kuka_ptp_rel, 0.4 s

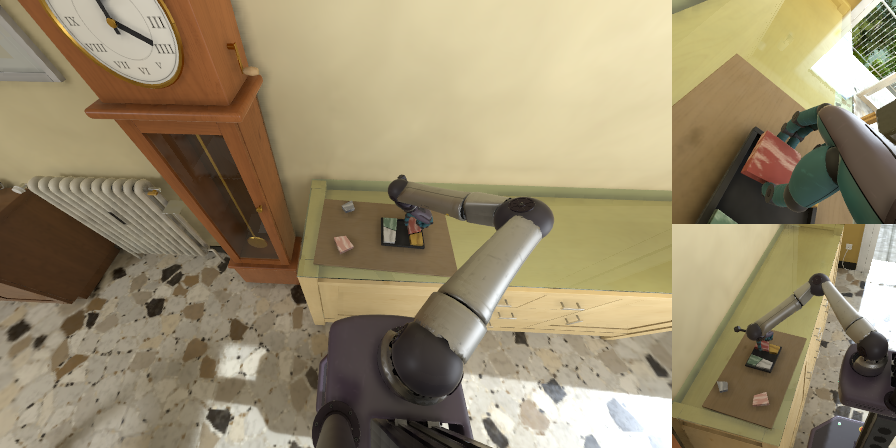R joints 41 78 60 88 78 -88 -42, 571 -144 62, 0 0 -100, -2 -100 0, 48, tips 16 13 125, 24 77 125, 6 76 125, -10 43 56, -22 42 51. Torso joints 847. Base. Camera 16 156 821, 58 3 -82, 5 -100 0

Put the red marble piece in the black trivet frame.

PTP_REL {A1 -0.34, A2 0.81, A3 -0.70, A4 -0.44, A5 -0.52, A6 0.58, A7 0.39}
GRIP(33.8)
